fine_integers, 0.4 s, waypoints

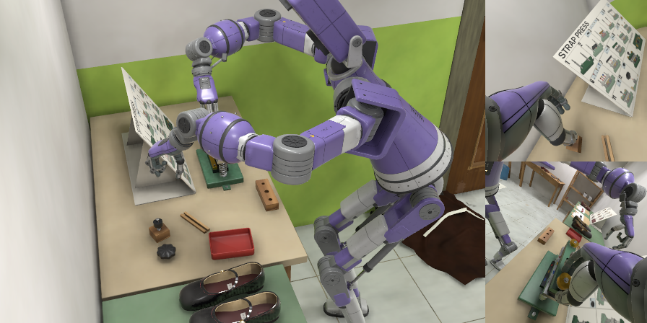R 501 -110 157, 0 0 -100, -20 98 0, 39, tips 15 19 124, 24 74 125, 6 74 125, -10 40 66. L 600 219 183, 0 0 -100, -94 34 0, 43, tips 15 -18 124, 23 -76 125, 6 -76 125, -10 -40 66. Base. Camera 335 1490 1155, 4 -80 -59, -100 -2 -3
50088,-10976,15682,-3209,31233,-4,3941,1461,1940,12438,2396,7360,12503,604,7401,12525,-988,4038,6568,60005,21933,18294,-18016,25722,37,4325,1537,-1751,12416,2318,-7564,12492,588,-7588,12529,-990,-4042,6596,0,0,0

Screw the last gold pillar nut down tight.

50099,-10816,15618,-16800,26600,0,3252,1461,2440,12438,2395,6960,12503,604,6901,12525,-990,4037,6578,60020,21966,18264,-18017,25732,30,4322,1510,-1727,12416,2307,-7662,12585,585,-7594,12525,-989,-4042,6606,-1,3,-1
